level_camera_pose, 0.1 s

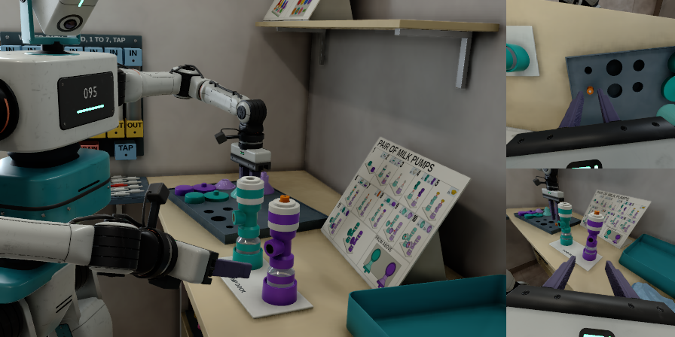R -36 380 837, 51 41 76, 83 0 -56, 73. L 3 458 1373, 0 100 1, -52 -1 85, 34. Base. Camera 529, 1 25 97, 100 -3 0
R491595459551541576583500444073 L501615593500600501448499585034 B500500500

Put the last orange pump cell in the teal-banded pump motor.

L501619593500600500448500585034
